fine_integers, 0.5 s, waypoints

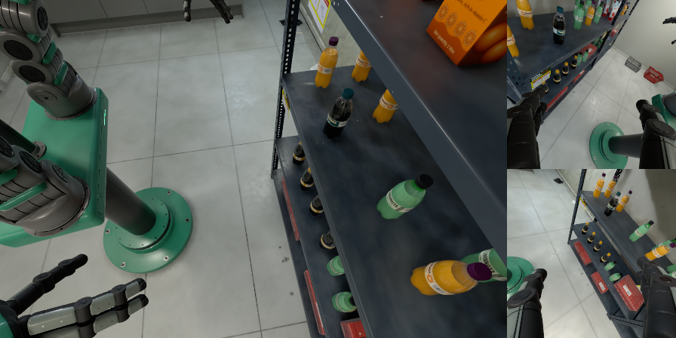R 332 -527 1131, 65 42 -64, 73 -56 38, 126, tips 0 -75 146, 12 74 147, -12 74 147. L 611 189 1089, 10 -81 -58, -89 -33 30, 126, tips 0 75 145, 12 -74 147, -12 -74 147. Camera 529 -625 1486, 13 50 -86, 96 -28 -2
33226,-52750,113090,-24147,-14573,-13290,12610,0,-7487,14560,1151,7361,14675,-1152,7361,14675,61116,18859,108857,19768,-11571,7188,12610,0,7516,14544,1151,-7408,14653,-1152,-7408,14653

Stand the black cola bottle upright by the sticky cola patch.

36624,-50712,112206,-24147,-14573,-13290,10792,0,-6287,14559,1152,6140,14691,-1151,6140,14691,61116,18859,108857,19768,-11571,7188,12610,0,7516,14544,1151,-7408,14653,-1152,-7408,14653
